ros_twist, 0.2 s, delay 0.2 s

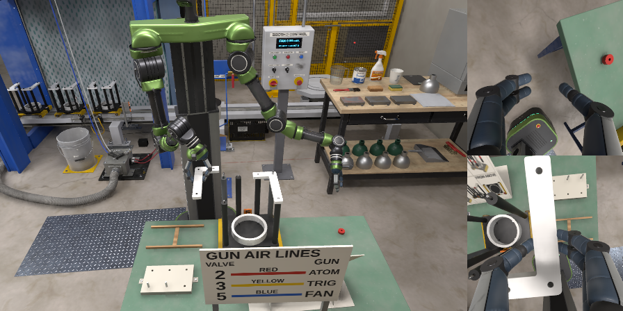R 500 -74 365, 34 -7 -94, -20 -98 1, 29, tips 0 -23 144, 12 24 146, -12 24 146. L 425 673 106, 32 9 -94, 77 -61 20, 43, tips 0 31 145, 12 -30 146, -12 -30 146. Base. Camera 1596 -158 1221, -81 18 -56, 23 97 -2

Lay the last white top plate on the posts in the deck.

right_twist: {linear: {x: 0.025, y: 0.166, z: -0.032}, angular: {x: 0.00, y: 0.00, z: 0.00}}
right_gripper: {position: 0.015}
right_thumb: {thumb_x: 0.000, thumb_y: 0.000, thumb_z: 0.000}
right_index: {index_x: 0.000, index_y: 0.000, index_z: 0.000}
right_middle: {middle_x: 0.000, middle_y: 0.000, middle_z: 0.000}
left_twist: {linear: {x: 0.000, y: 0.002, z: -0.002}, angular: {x: 0.00, y: 0.00, z: 0.00}}
left_gripper: {position: 0.044}
left_thumb: {thumb_x: 0.000, thumb_y: 0.000, thumb_z: 0.000}
left_index: {index_x: 0.000, index_y: 0.000, index_z: 0.000}
left_middle: {middle_x: 0.000, middle_y: 0.000, middle_z: 0.000}
cmd_vel: {linear: {x: 0.000, y: 0.000}, angular: {z: 0.00}}
